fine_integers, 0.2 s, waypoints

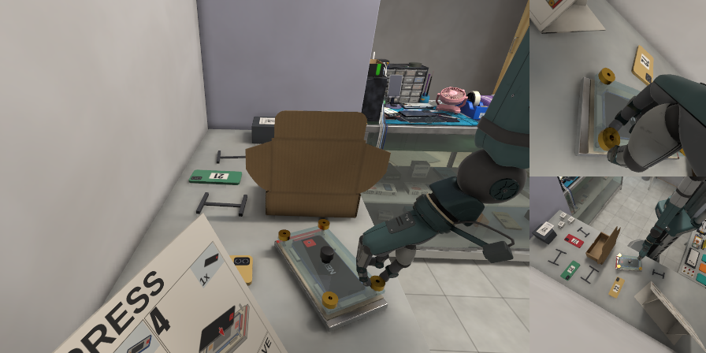R 388 242 52, 0 0 -100, 82 57 0, 6, tips 3 33 123, 17 63 125, 7 45 70. Base. Camera 290 636 452, 59 -64 -49, -73 -68 1
38804,24199,5150,14630,27795,-4,561,312,3310,12291,1655,6269,12495,681,4472,6954,0,0,0

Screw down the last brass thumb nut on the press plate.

38712,24034,5253,14696,27788,-34,1302,1667,2648,12392,1455,6874,12496,678,4469,6962,-19,-1,7
